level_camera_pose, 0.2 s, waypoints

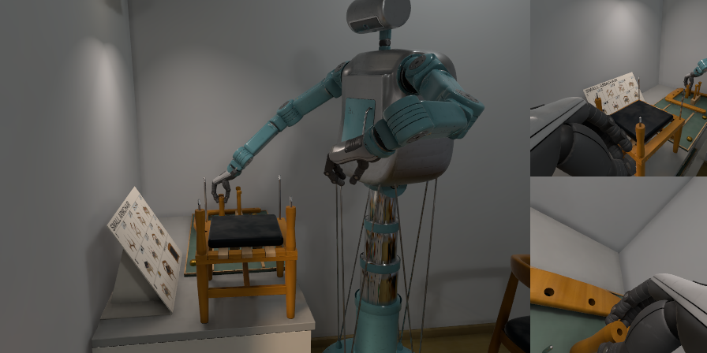R -197 515 1836, 0 100 0, -90 0 43, 19, tips 15 27 124, 24 61 126, 6 61 125. L 176 213 920, 12 80 59, 96 6 -28, 8, tips 15 -35 124, 24 -58 125, 6 -59 125. Base. Camera 1387, 0 22 98, 100 1 0
R451629709500600500410500543019t500500500i500500500m500500500 L544553480512580559596506472008t500500500i500500500m500500500 B500500500

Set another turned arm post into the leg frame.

R451629709500600500410500543001t501513496i499497498m500492498 L544553480512580559596506473008t500500499m500500499 B500501500
